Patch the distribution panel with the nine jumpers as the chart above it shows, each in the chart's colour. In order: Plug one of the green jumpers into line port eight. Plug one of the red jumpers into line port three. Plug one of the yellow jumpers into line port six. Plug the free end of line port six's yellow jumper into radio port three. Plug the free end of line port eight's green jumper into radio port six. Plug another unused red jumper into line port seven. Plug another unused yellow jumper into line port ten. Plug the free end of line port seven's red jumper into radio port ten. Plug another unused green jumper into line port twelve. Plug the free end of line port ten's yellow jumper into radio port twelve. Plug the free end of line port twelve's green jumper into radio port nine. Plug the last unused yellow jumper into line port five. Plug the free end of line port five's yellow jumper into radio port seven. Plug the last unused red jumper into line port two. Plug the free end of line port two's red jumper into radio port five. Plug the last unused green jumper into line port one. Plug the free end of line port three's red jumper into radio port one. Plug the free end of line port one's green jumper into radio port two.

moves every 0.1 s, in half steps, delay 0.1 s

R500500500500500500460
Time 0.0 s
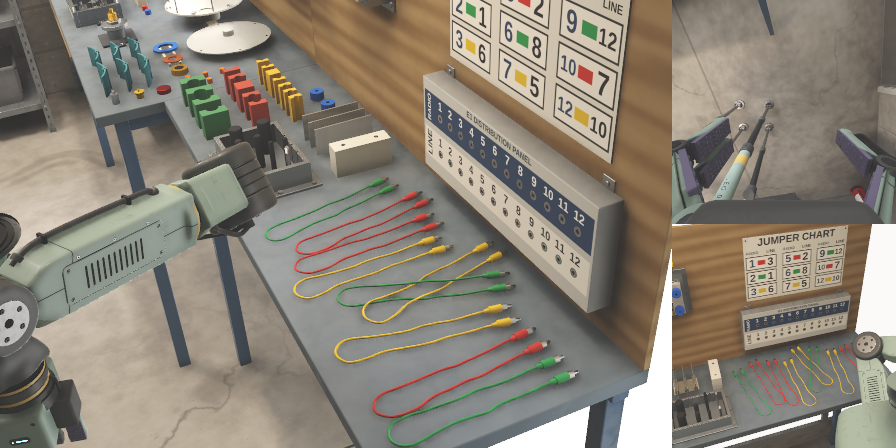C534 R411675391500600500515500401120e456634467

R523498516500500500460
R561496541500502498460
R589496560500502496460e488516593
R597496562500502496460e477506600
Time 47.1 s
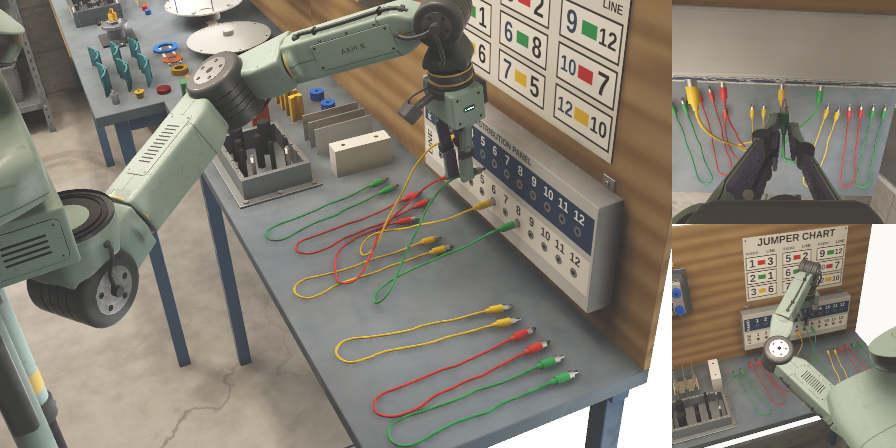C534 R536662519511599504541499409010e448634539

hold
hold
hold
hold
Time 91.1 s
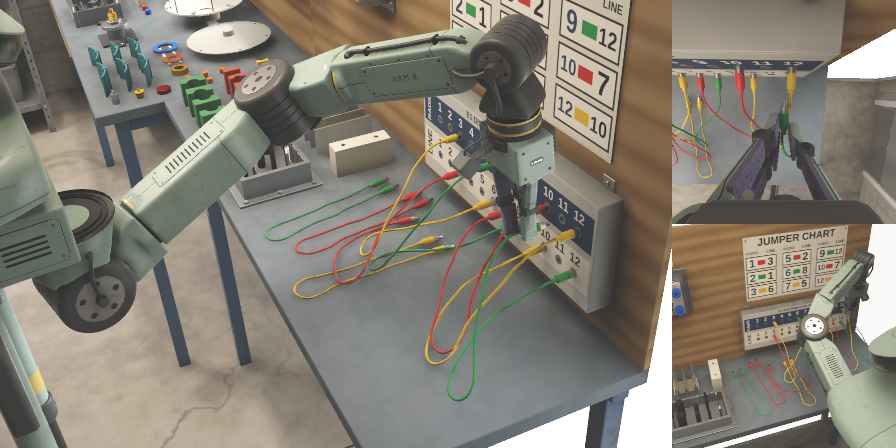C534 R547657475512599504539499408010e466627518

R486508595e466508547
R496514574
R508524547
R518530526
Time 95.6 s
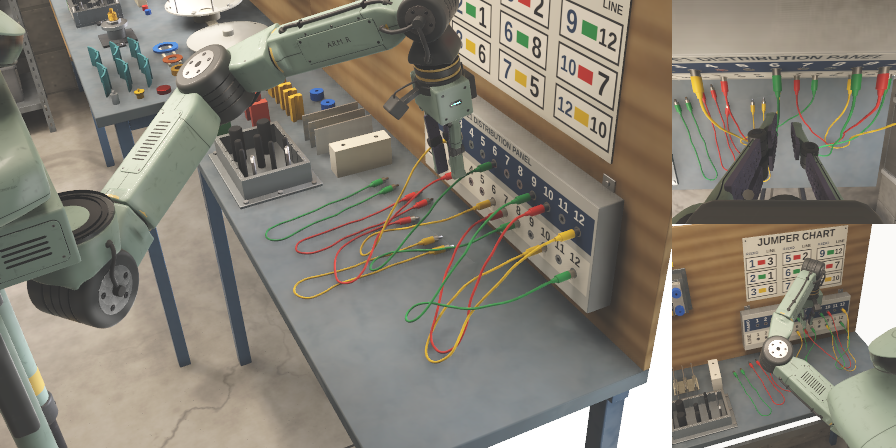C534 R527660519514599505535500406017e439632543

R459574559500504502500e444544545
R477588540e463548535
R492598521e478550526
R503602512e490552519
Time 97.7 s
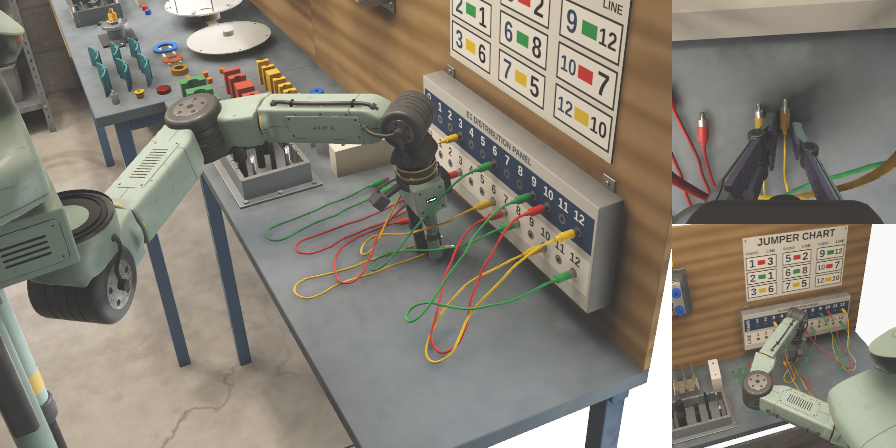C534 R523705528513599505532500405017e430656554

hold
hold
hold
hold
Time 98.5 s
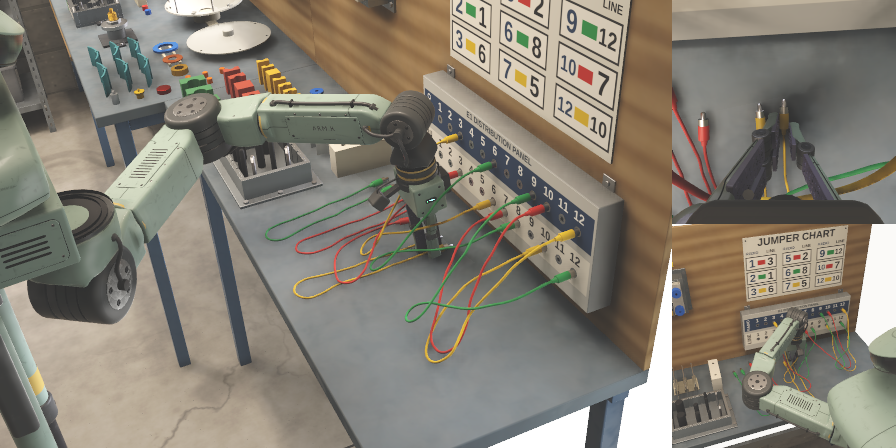C534 R523705528513599505532500405010e430656554

R498428504e499460494
R496422504e497460494
R494408501e501456490
R496396498498498500500e503450486
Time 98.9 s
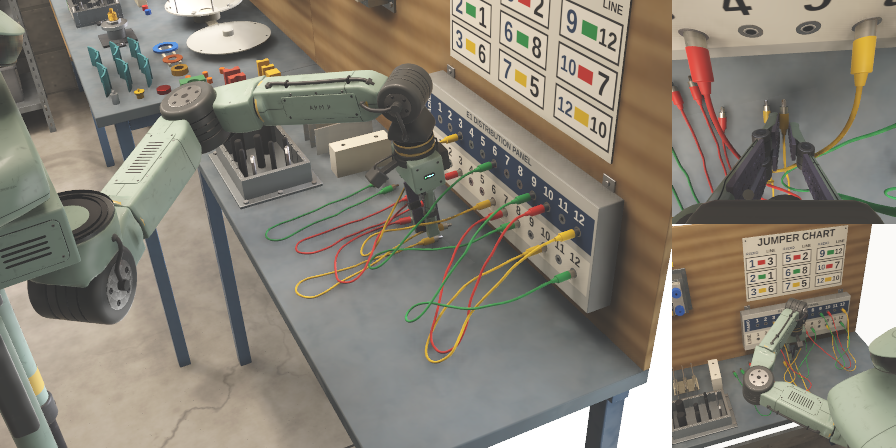C534 R522690529513599504532500405010e430647553

R512410495490496497500e513464485
R533440495480492494500
R546480498478492494500
R548506500482492495500
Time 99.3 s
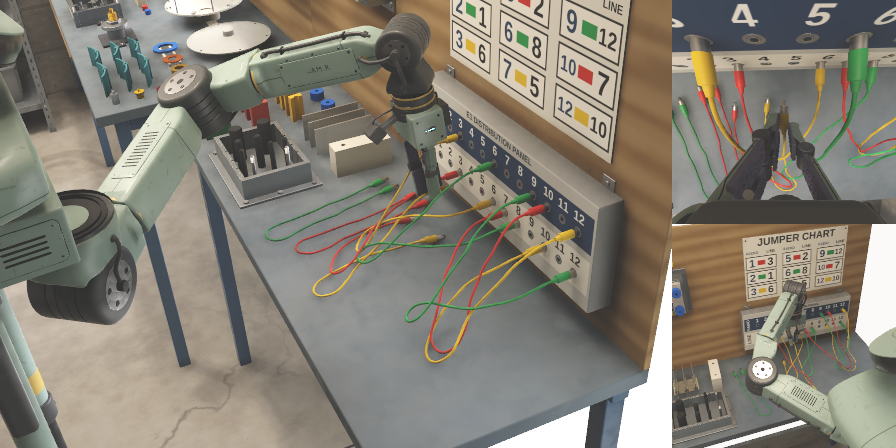C534 R527674528516599494536489407010e434643550

R540528501490496497500
R528534502
R516526501
hold
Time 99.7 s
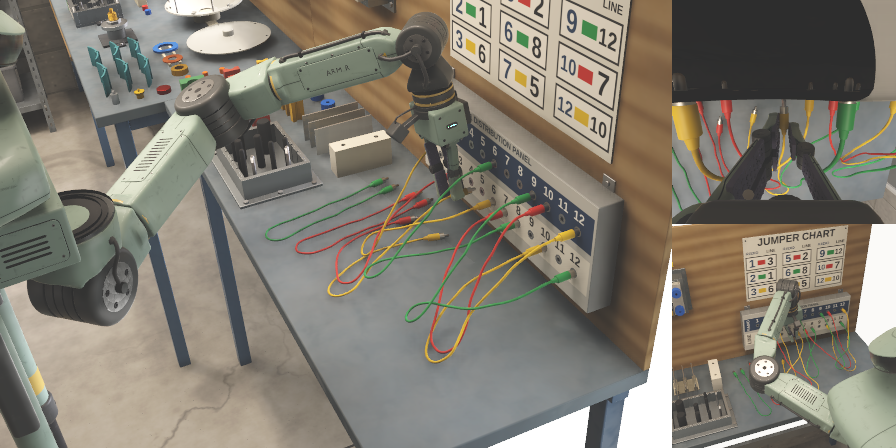C534 R534680528517598490538484409010e438648549

R500500500
hold
hold
hold
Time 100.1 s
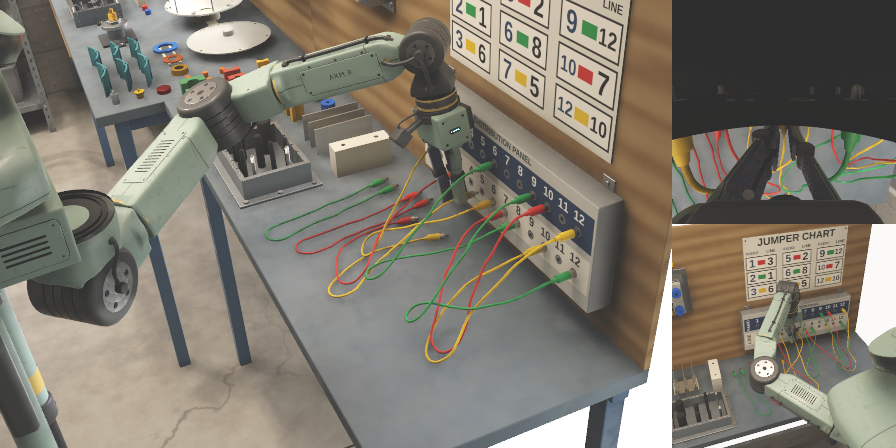C534 R534680528517598490538484409010e438648549

R504500502
R508500505
R512500505
R512502505500500498500
R514502505503498492500
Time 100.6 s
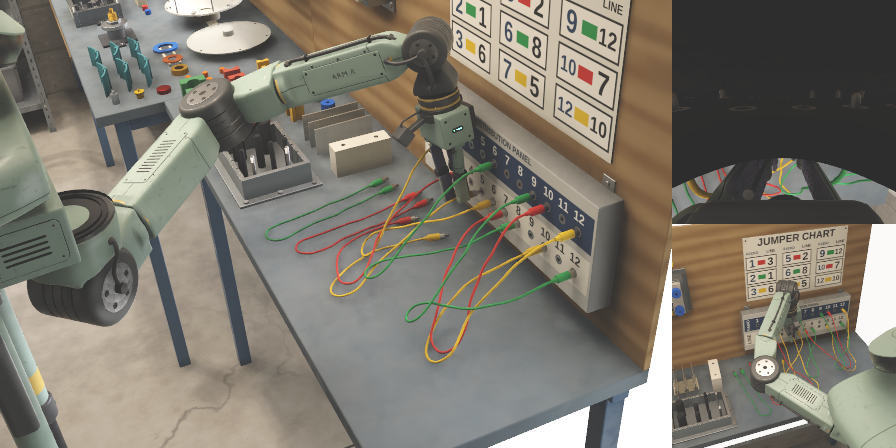C534 R535680529517598490538484409010e440648548

R515504507505496488500e490498505
R517502507505498488500
R519502510
R517502507502498494500
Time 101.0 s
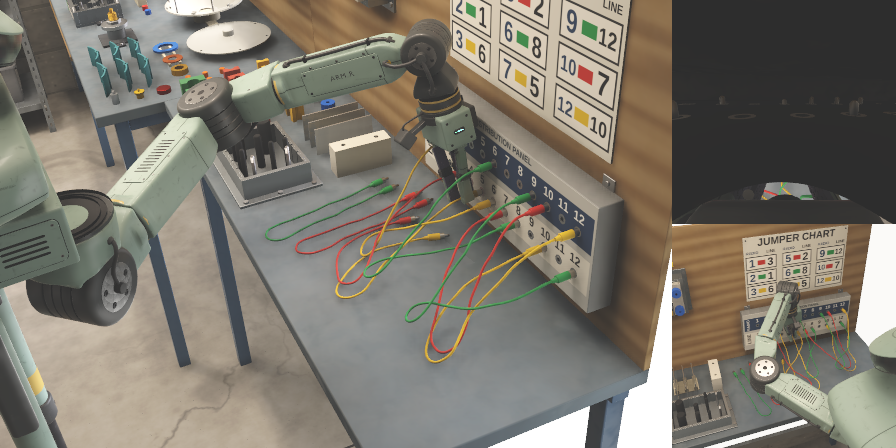C534 R537680530522597492538484409010e439648549

hold
R508500505
R502500502500500496500
R498498500500500498500
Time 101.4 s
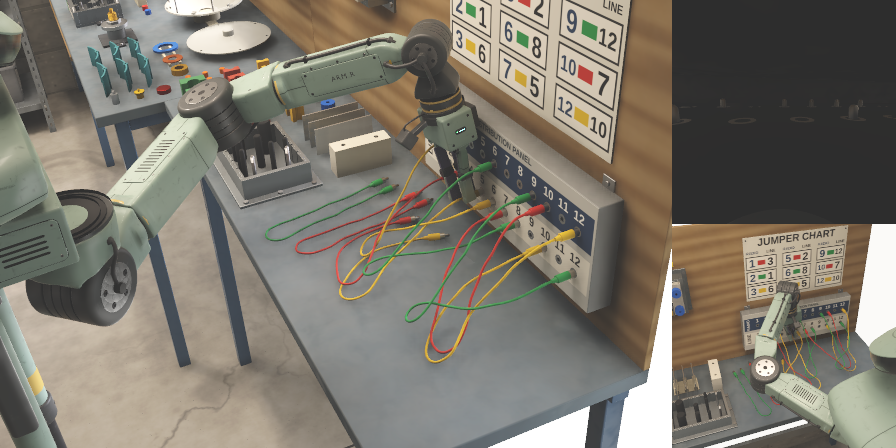C534 R537680530522597493538484409010e439648549

R496498500500500500500
hold
hold
R496498500500500502510
R496498500500500502507
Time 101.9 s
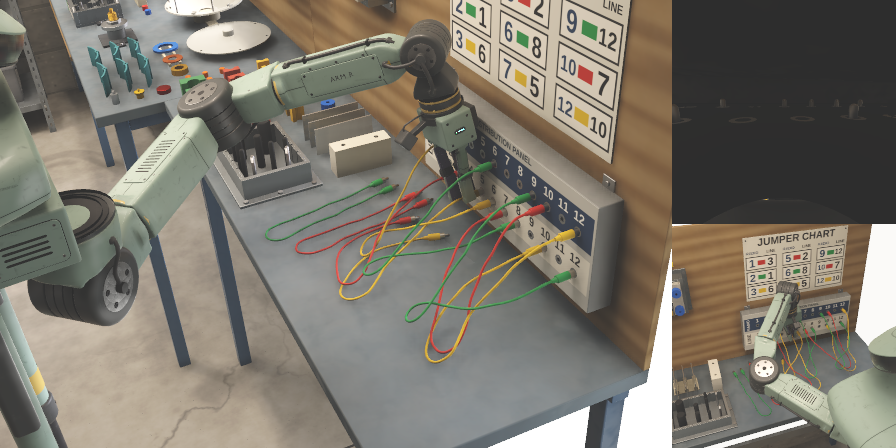C534 R537680530522597492538484409010e439648549

hold
hold
R496484500
R484454501
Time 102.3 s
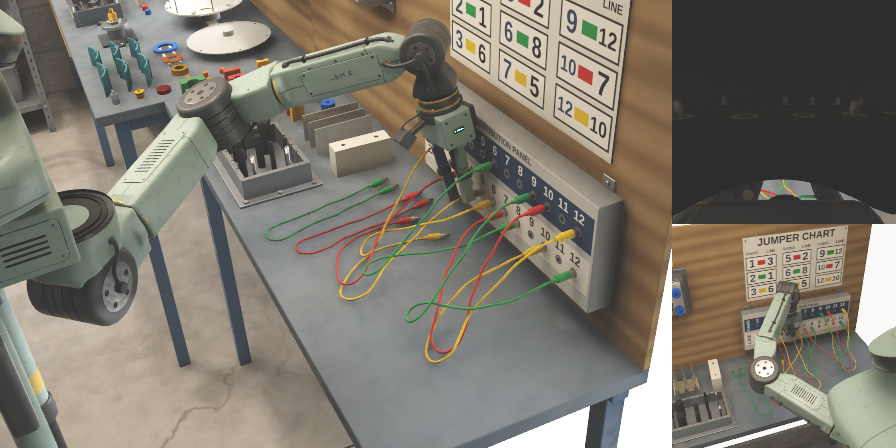C534 R536680530521597492538484409018e438647549

R476428502e484462497
R472422502e484456495
R472426502502500500482e485458493
R468434503504500502500
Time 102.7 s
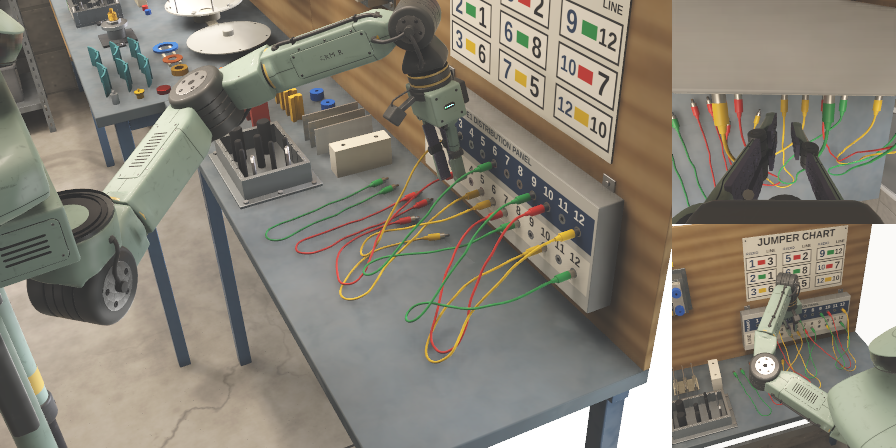C534 R531666530522597493538485409017e435639548

R459454505511500509500
R453490506521502516500
R461534507521502516500
R481570508e487516513
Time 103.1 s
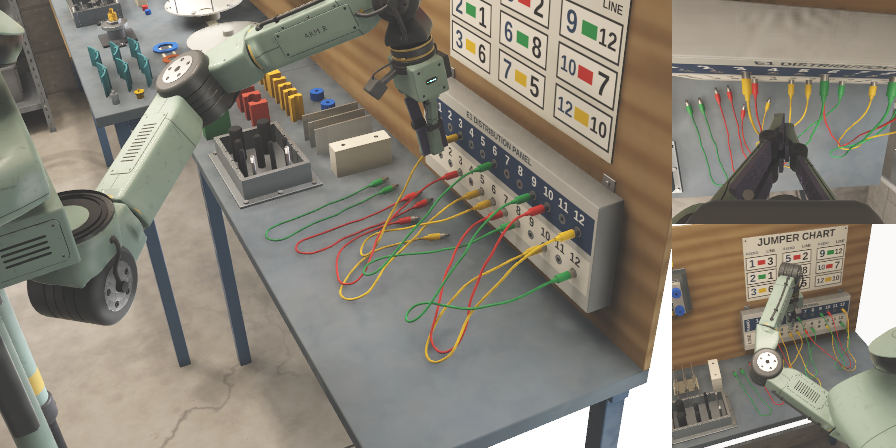C534 R523659531515599503538497407000e432635548

R499590506e488536519
R508598505500500500500e492546519
R510596503e499548516
R510598503e499548514
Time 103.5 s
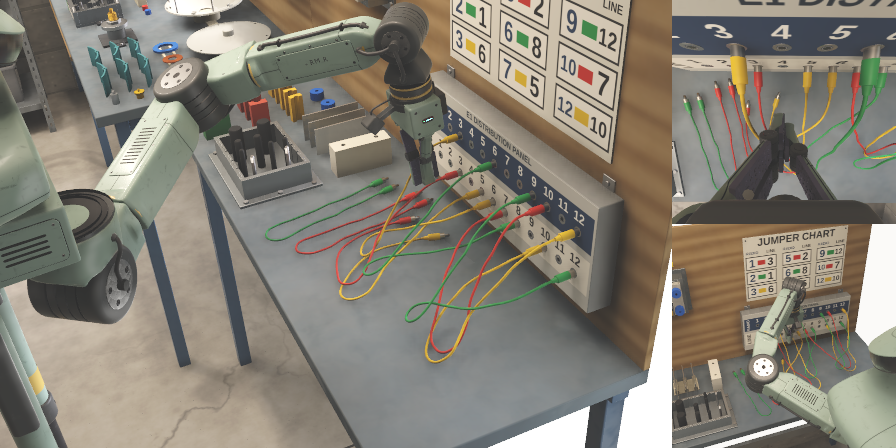C534 R523680532513599505538500407000e431643551

R505590506500504500519
R501574514500514500500
R494562522500524500500
R490552527500530500500
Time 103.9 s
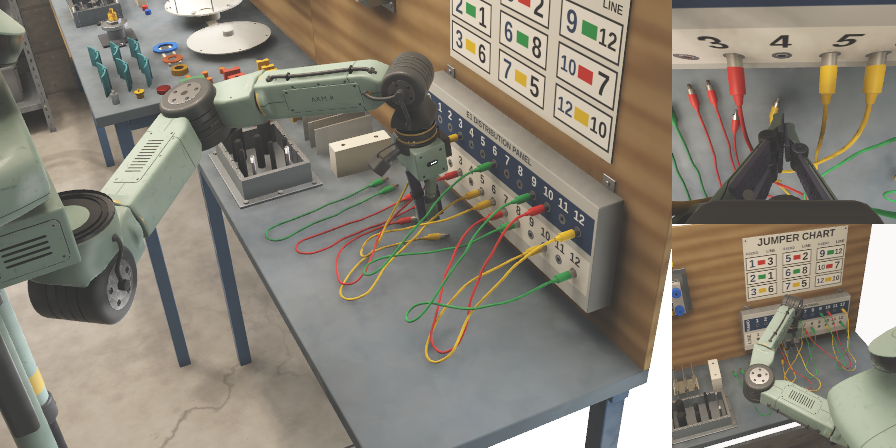C534 R523696535513599504529500404010e429652554

R490536523500526500500
R495518514500514500500
hold
hold
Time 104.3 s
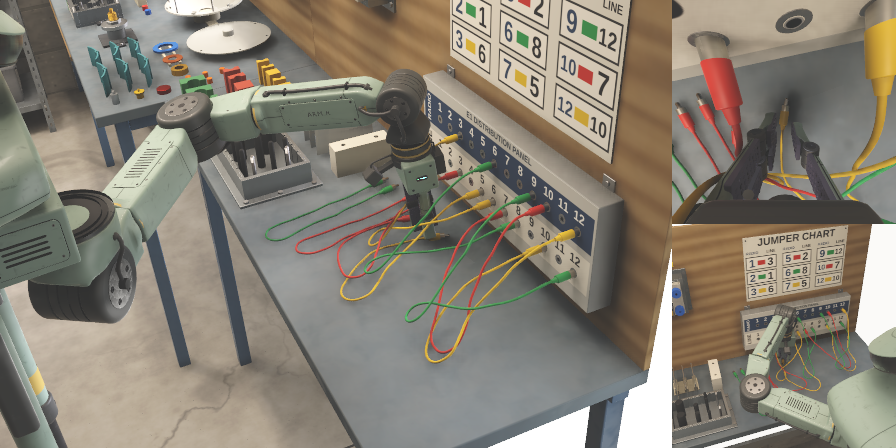C534 R522701538514599503518500402019e427656555

hold
R502512500e500500500
R502522500e496504502
R502522502
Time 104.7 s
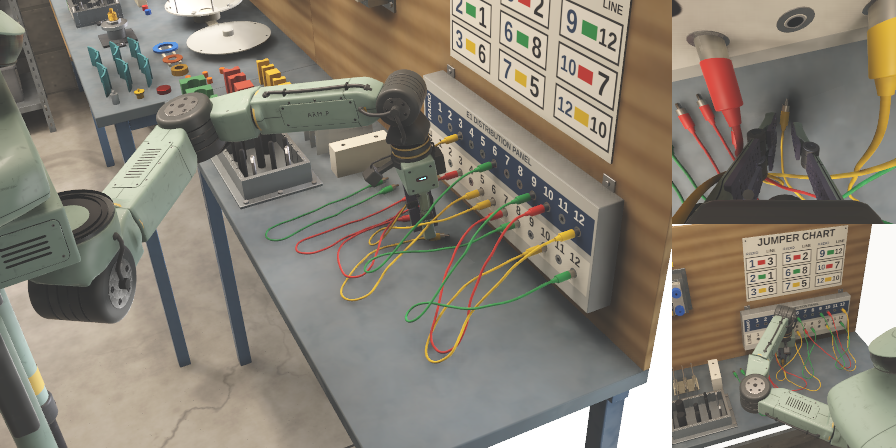C534 R522703538514599503518500402019e427656555

R500516502
R500510500
hold
hold
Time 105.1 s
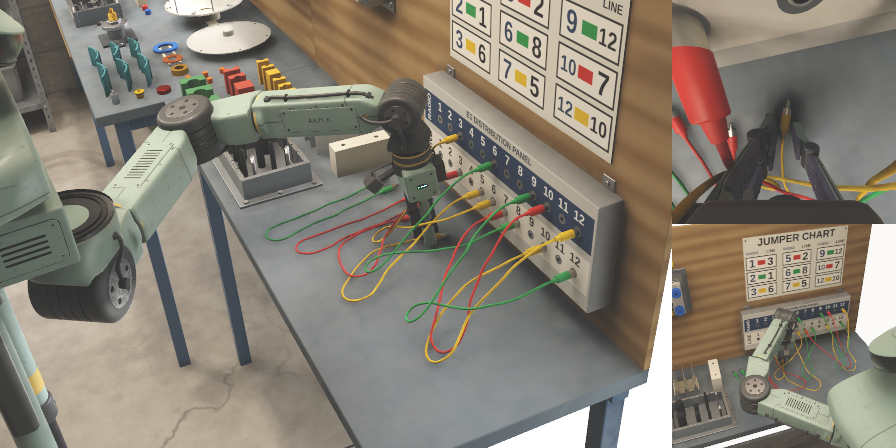C534 R522705538514599503518501402019e427657556

R500506500498500500481
hold
hold
hold
R500504496
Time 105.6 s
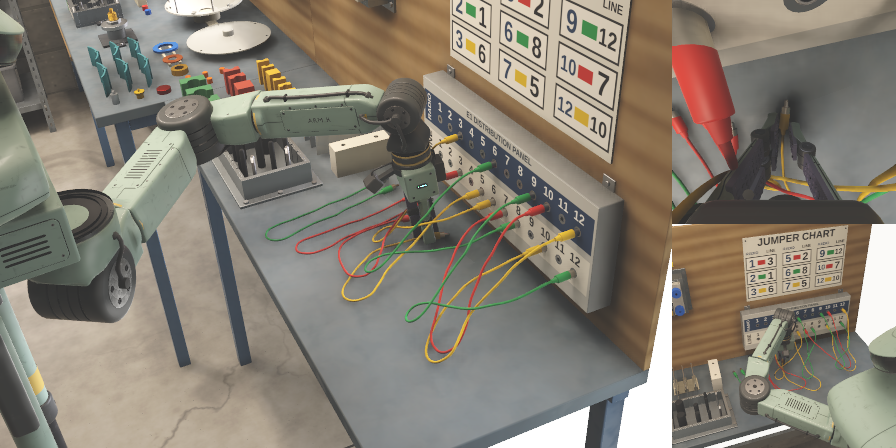C534 R522705539514599503518500402011e426657556

hold
hold
hold
hold
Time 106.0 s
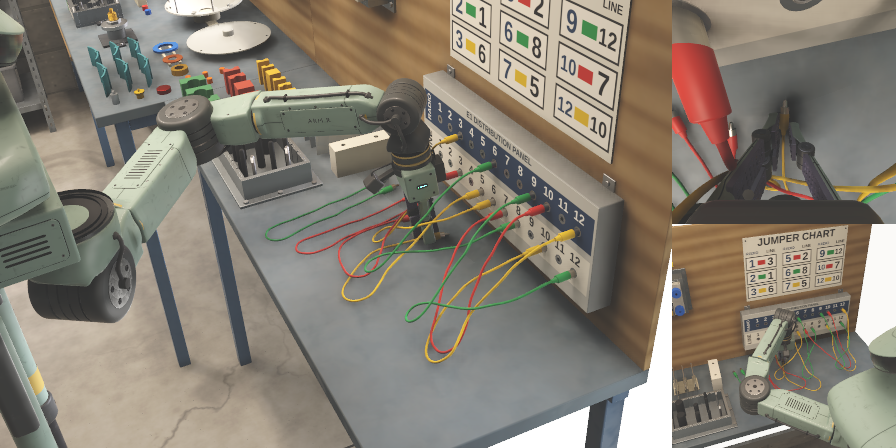C534 R522705538514599503518500402010e426657556

hold
R505480492500492500500
R507456485500484500500
R510440477500474500500
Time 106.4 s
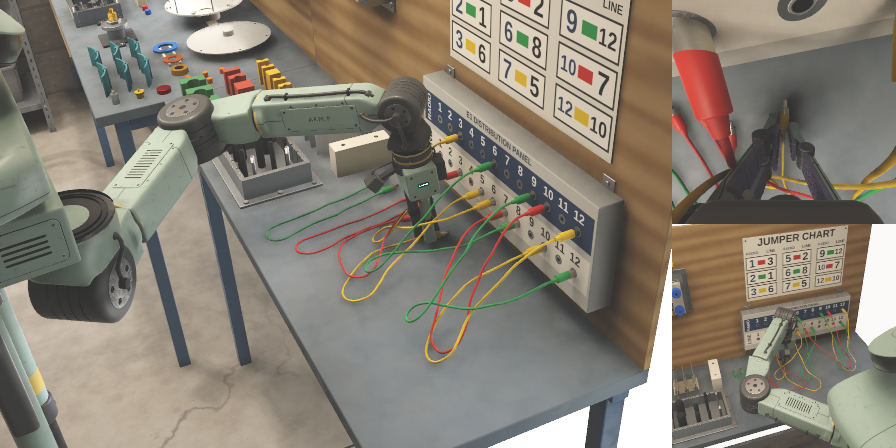C534 R523701537514599503524500403010e428655555

R508438475500470500500e521458486
R504422478500478500500e513450485
R497402486e507444485
R493388489500498500500e507444483
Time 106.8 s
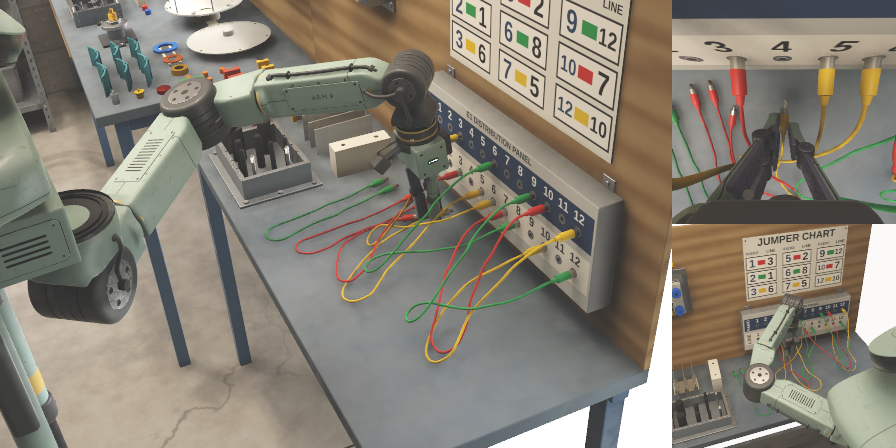C534 R524685533513599505538500407010e431646552

R497388488e514442477
R510394471e527442468
R524404454500498502500
R542430433500496502500
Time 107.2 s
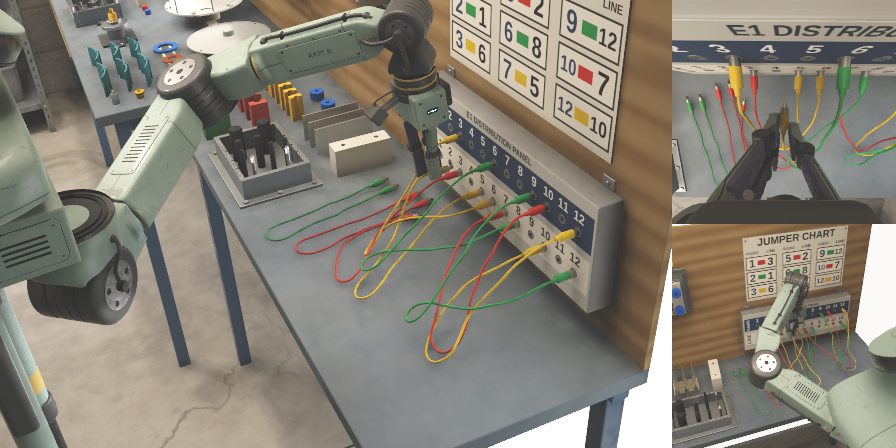C534 R525663527513599505538500408010e436634546

R555454420500494502500
R558484427500494500500e564480449
R553506442500496500500
R543524471
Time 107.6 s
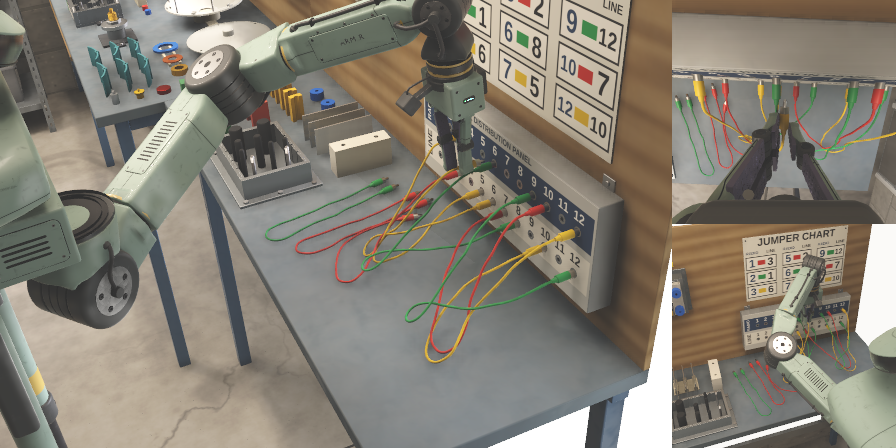C534 R536658512511599506542500409010e450630535

R531532495
R518522505
hold
hold
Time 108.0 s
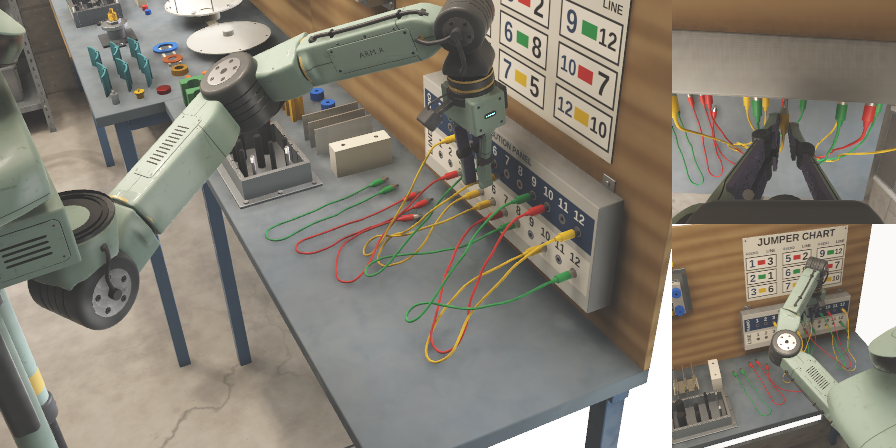C534 R541662512511599505542500409010e453632534

R498502500500498500500
hold
R500500500500500500500
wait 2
R504500502
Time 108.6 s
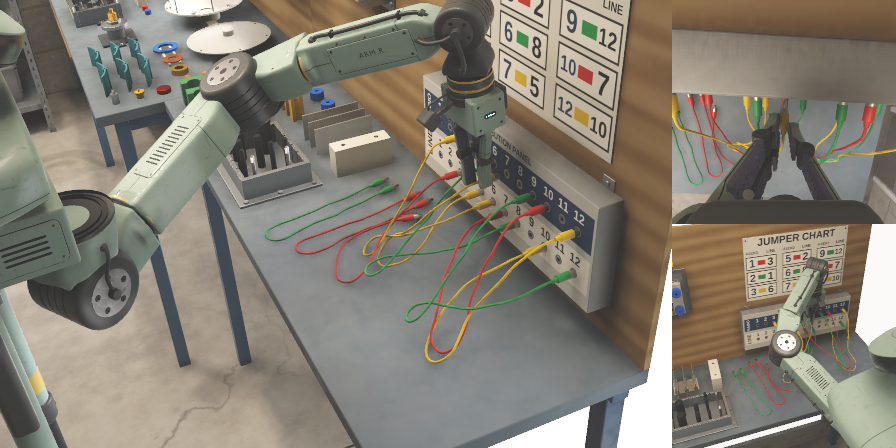C534 R541662512511599505542500409010e453632534

R508500505
R512500505
R514500505500498500500
R515500507
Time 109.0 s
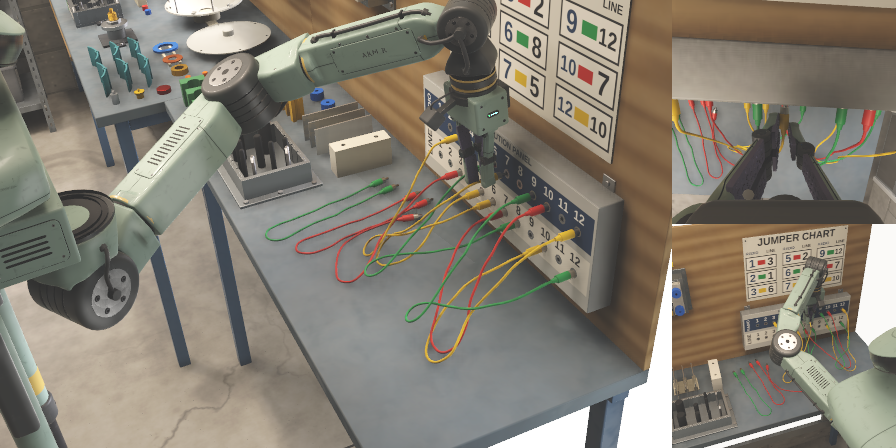C534 R542662512511599505542500409010e454633533

R517502507
R519502510502500494500
R521504510
R519504512
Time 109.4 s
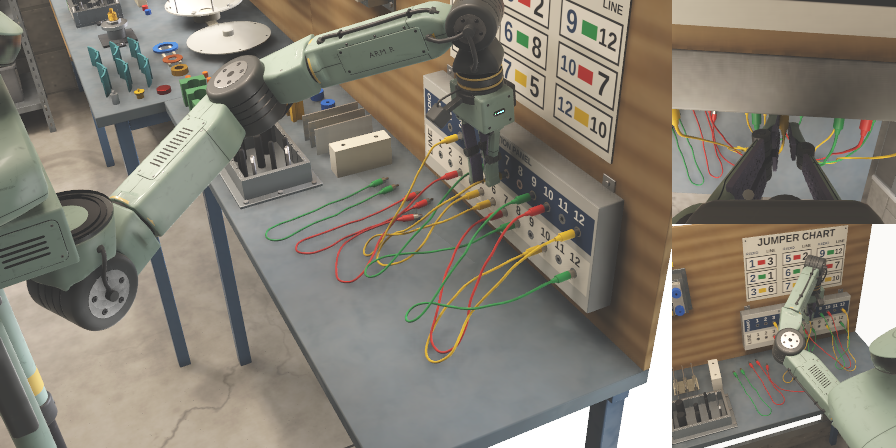C534 R544662513511599505542500409010e456633532

hold
R507502507
R504502504500498498500
R500500502
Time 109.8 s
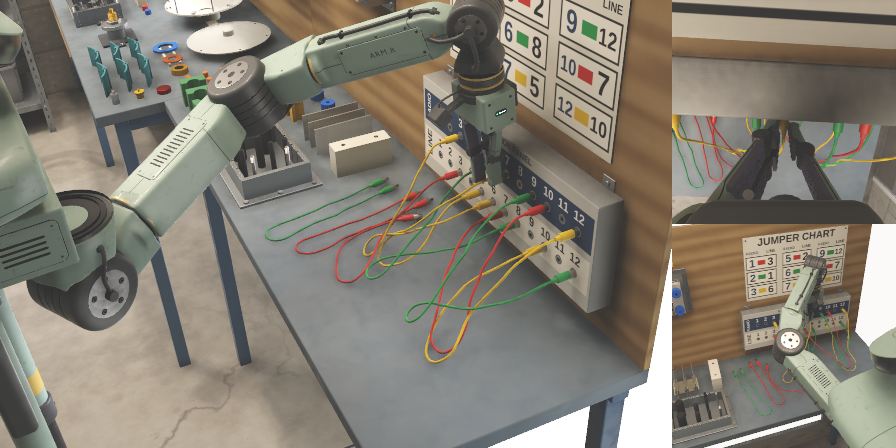C534 R544662513511599505542500409010e456633532

R496500502500498500500e494492501
hold
hold
hold
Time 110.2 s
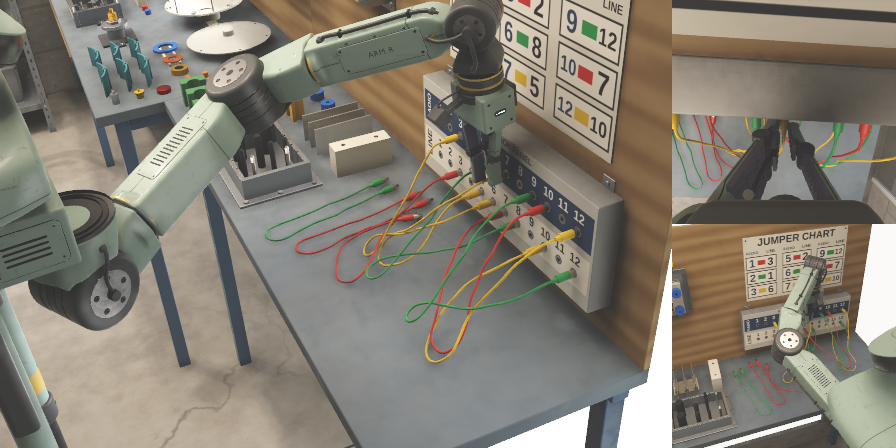C534 R544662513512599505542500409010e455632532

R496500502500500502510
R496500502500500502507
hold
hold
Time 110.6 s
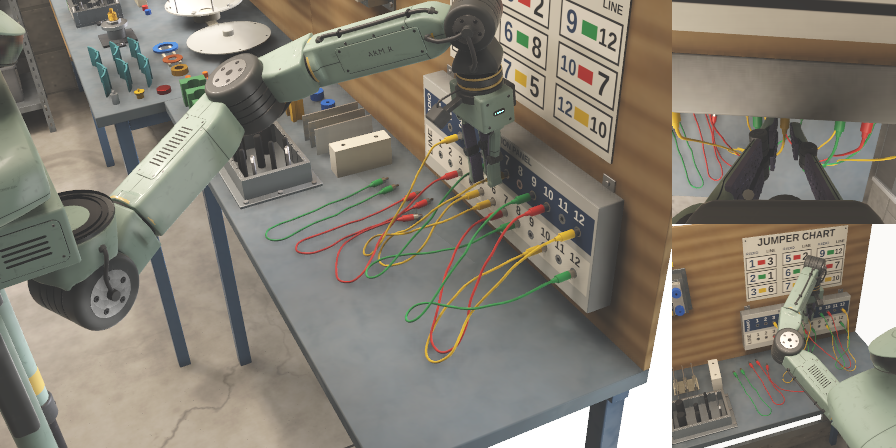C534 R544662513511599505542500409018e455632532

R490490505500498500500
R470472518
R454466544500496500500
R450480572500494498500
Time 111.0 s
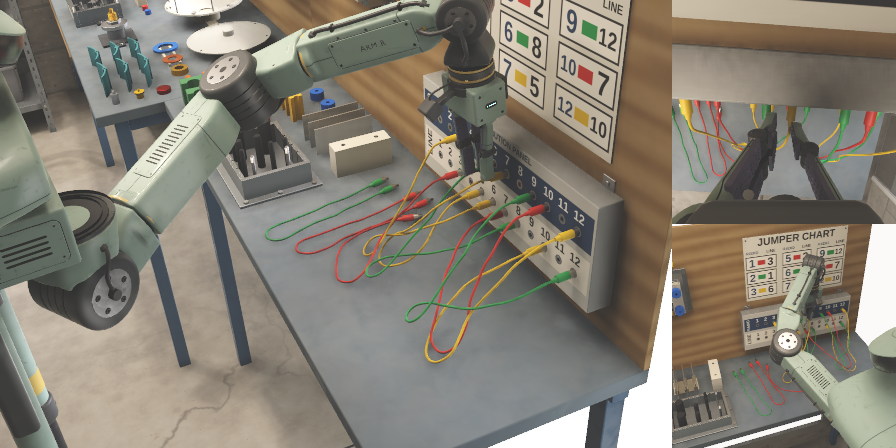C534 R539658517511599505544500410018e450631535

R450496594500494500500e438502543
R449502600500494500500e439500539
R450500598500494500500e441504535
R450502596502494500500e445508532
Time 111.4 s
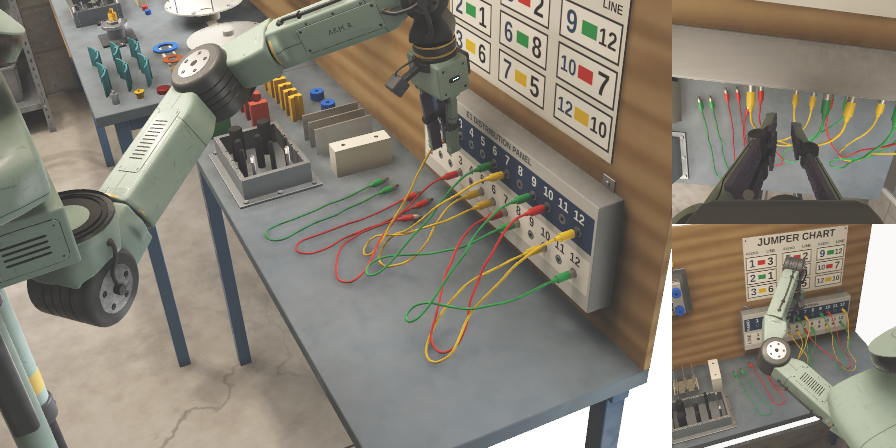C534 R528657537512599506548499412018e438631543

R454512594502492500500e447514530
R456530593502490500500e449520530
R463552585500492500500e453530530
R474574566e462538527
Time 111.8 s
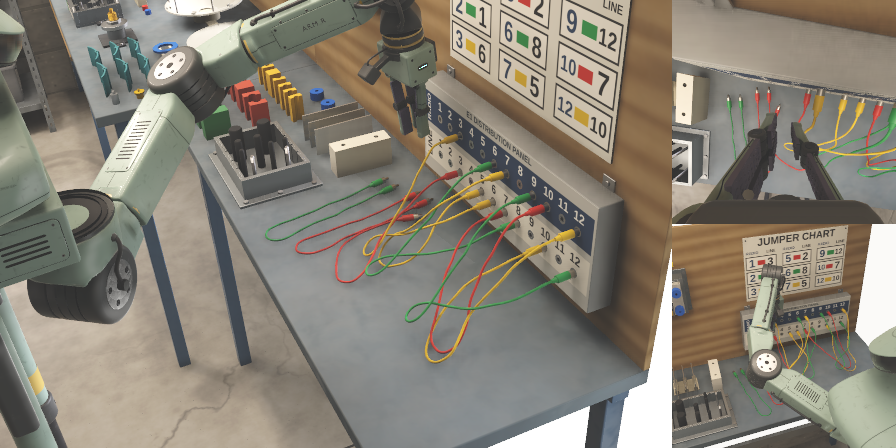C534 R519663556512599507553500415018e428635550

R486592545
R498602526
R507606513e486556519
R509606507e495548514
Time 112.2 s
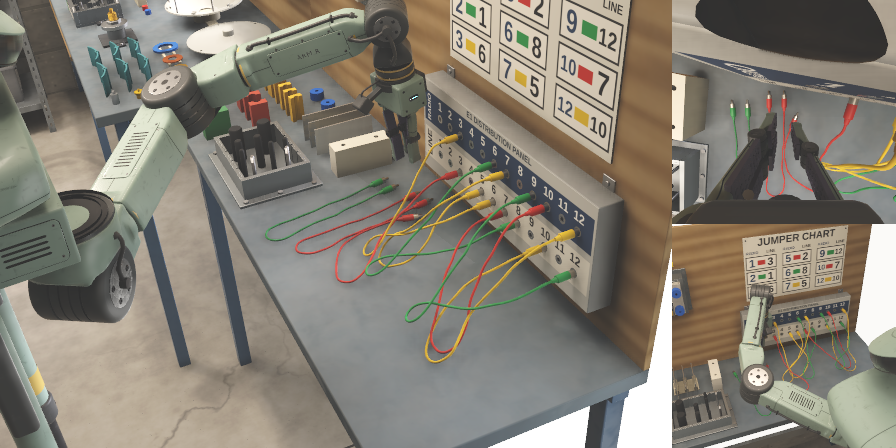C534 R518683563512599507553500415018e423646554

R510600503e495544510
R508582503
R504556500
R502524500
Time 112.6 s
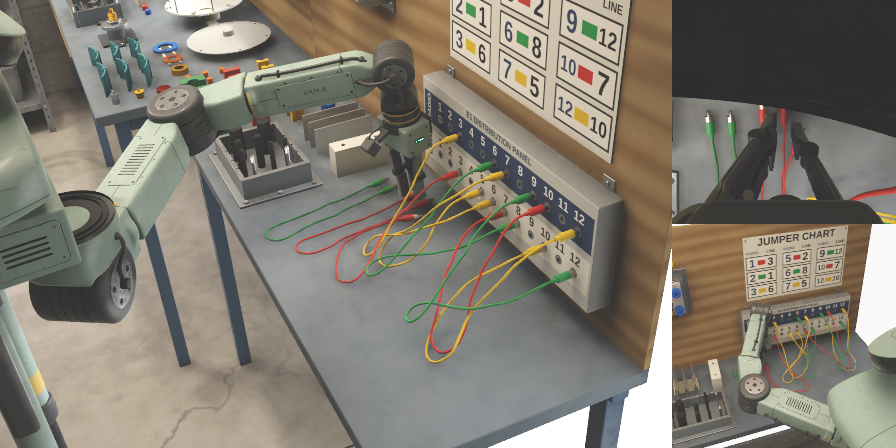C534 R519701563511599507553500415018e423654556

hold
R500498500
R500500500
R500506500
R500518500
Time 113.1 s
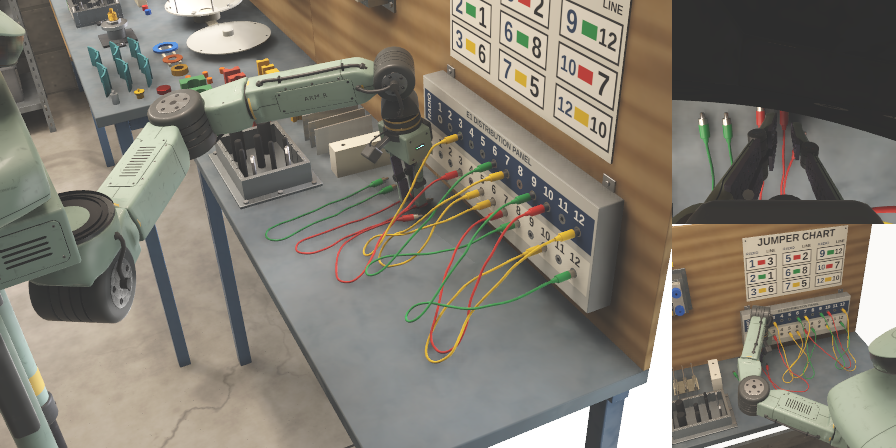C534 R519701563512599507553500415018e423655556

R500524500
R500520502
R500512502
hold
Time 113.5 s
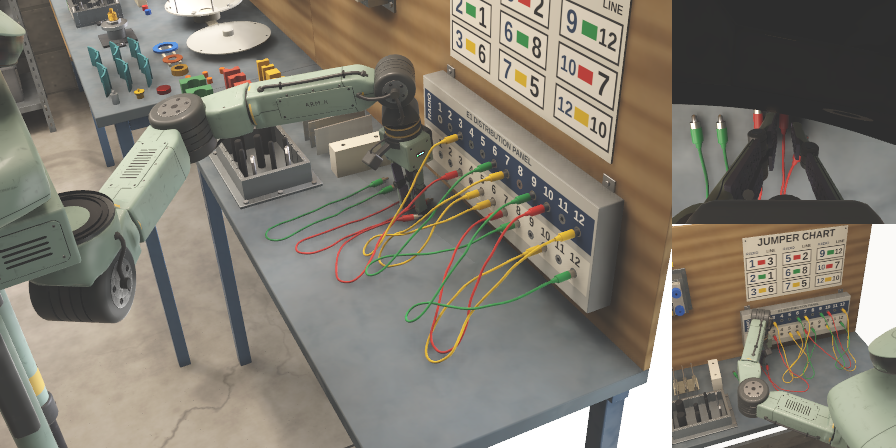C534 R520705563512599507553500415017e423657556

hold
R500504500500500500482
hold
hold
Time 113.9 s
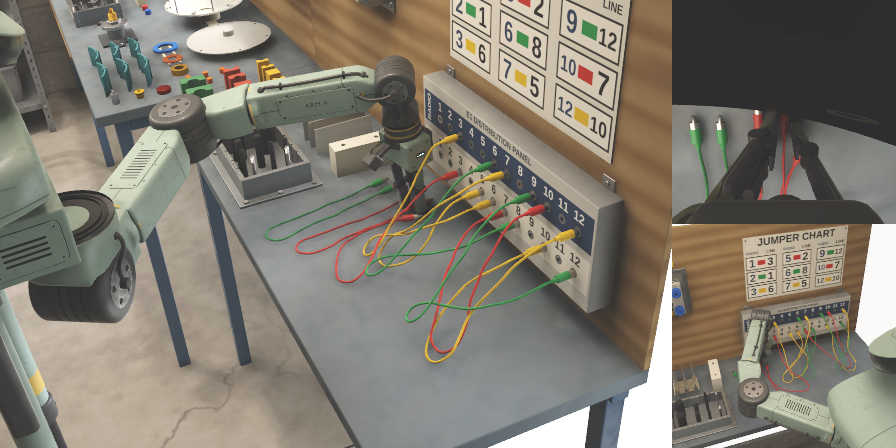C534 R519705564512599507553500415015e423657556

hold
hold
hold
hold
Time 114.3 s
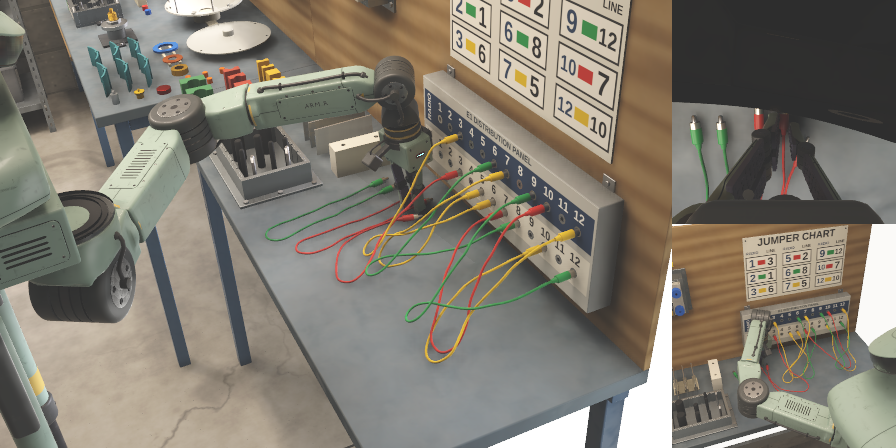C534 R519705564512599508553500415011e423657556

hold
R496466498
R493426493e494462496
R493400483496504498500e495452494
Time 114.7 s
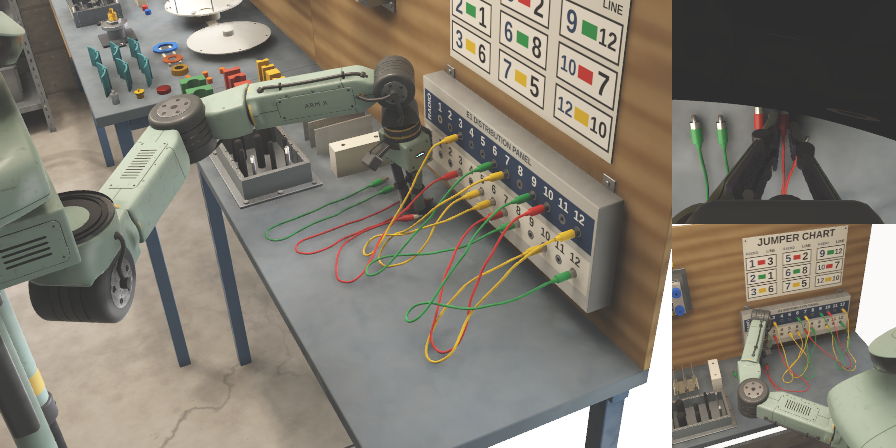C534 R519701563512599507553500415010e422654556

R495402469492508497500e501456492
R504426454484516495500e504478494
R514444447479520492500e510492495
R525466462481518492500e525502494
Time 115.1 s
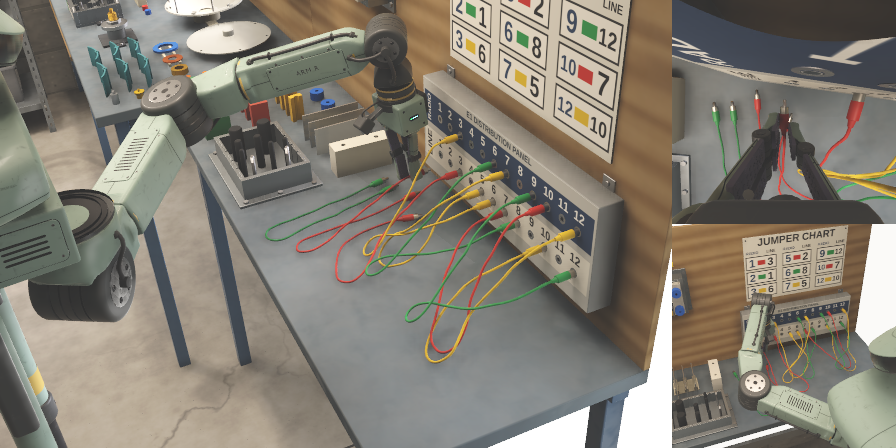C534 R519683556515599499546492412010e423648555

R531482485488510495500
R524496498
hold
hold
